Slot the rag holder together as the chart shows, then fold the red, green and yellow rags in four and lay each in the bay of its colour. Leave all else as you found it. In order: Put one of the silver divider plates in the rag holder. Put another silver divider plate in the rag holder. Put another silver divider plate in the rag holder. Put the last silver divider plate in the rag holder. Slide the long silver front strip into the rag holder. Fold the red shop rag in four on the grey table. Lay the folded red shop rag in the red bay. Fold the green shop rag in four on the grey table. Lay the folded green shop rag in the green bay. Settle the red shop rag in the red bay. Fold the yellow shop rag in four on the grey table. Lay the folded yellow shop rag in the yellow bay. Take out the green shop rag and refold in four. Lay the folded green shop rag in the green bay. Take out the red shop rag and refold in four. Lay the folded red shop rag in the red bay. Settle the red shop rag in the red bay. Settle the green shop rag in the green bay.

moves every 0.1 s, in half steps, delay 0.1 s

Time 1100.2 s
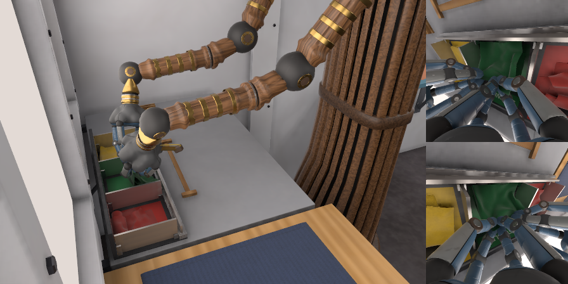C533 R427673499497582444467446423004t500488681i513499682m499511683r486503681e525593572 L434673482460582540576554464002t500511680i508500683m499490680r486497680e556593490

R463486492501502509500t500490498i509501496m501514498r492496498 L467486484493500505500t500511499i514501495m501489499r492503499
R475480495504504509500t500491499i509501498m501511497r491496499 L478480486491498504500t500510500i515501496r492502500
R488476501507504507500i504500500m500504499 L492476491489496502500t500503500i506500499r496500500
R500474507511504505500i503500501m500502499r496500500 L504474495487496499500t500502500i503500501m500496500r497500500
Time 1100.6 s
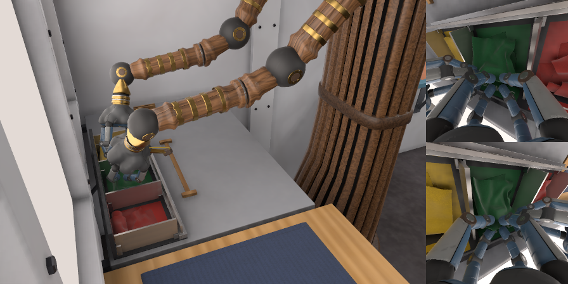C533 R419671497492583445469446422025t500478678i521500678m500523678r478499678e522591571 L426670478458583537575554462024t500523679i522500677m500480678r479500679e553591490

R511466519516506506500t500498501i503500501m500502501 L522466493484494494500t500502500i502500501m500496500r497500500
R524460532522506507500 L541460489479492490500
R549466551521506505500 L572468492480494489500i501500500
R573478564517504500500 L598478494485496489500
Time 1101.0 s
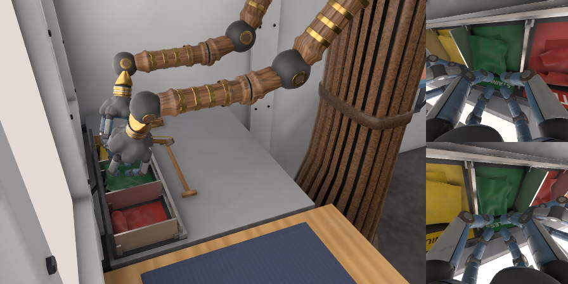C533 R422663503486589457468454417029t500475679i524500679m500524679r476500678e532597574 L433663475461589523579545459029t500525679i525500678m500476679r476500679e562597494

R583486572516504499500 L610486495488496489500
R583486572516504499500e564534536 L611486497489496488500
R583490572518502498500 L611488497489498488500
R582490570518502498500 L610488495489498488500
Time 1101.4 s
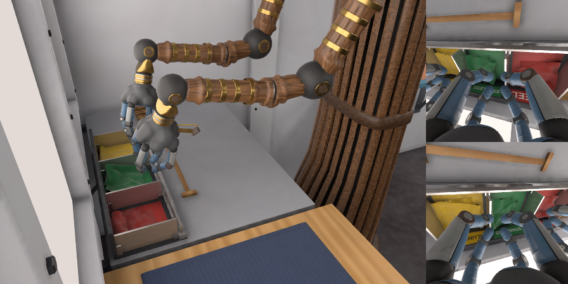C533 R440660519484593468465465413030t500475679i525500679m500525679r476500678e548606584 L457660474467594513584535458030t500525679i525500679m500475679r475500679e582606495

R583490572518504498500 L609490493488496486500
R583488572518504498500 L609488496488496486500
R584486573518504498500 L611488497488498486500
R583488572518502498500 L610488495489498488500
